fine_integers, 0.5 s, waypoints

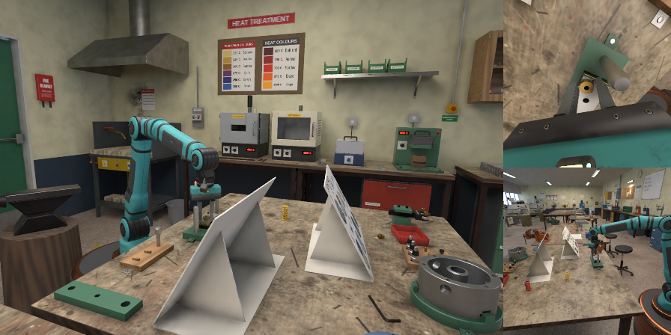R 714 -278 72, 1 0 -100, -75 -66 -1, 32. Base. Camera 1287 -1185 445, -39 91 -17, 92 39 2
71366,-27826,7170,-28615,12871,-75,3195,0,0,0

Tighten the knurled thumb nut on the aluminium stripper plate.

71322,-27816,7199,-29939,9659,-125,0,3,6,0
